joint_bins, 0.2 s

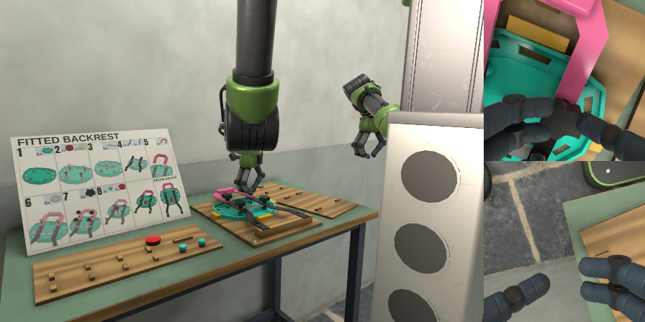R joints 29 -15 128 -37 -95 -120, 307 -425 167, 0 0 -100, 15 99 0, 23, tips 0 -20 129, 12 20 131, -12 20 131. L joints -30 14 77 30 -63 129, 512 -83 56, 0 0 -100, 28 -96 0, 17, tips 0 18 129, 12 -17 130, -12 -17 130. Torso joints 741. Base. Camera -286 511 355, 80 -56 -19, -57 -82 0

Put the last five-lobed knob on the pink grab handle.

128 128 128 128 128 128 47 128 128 128 128 128 128 128 128 128 128 128 128 128 128 128 47 128 134 130 128 122 129 128 122 129 128 128 128 128
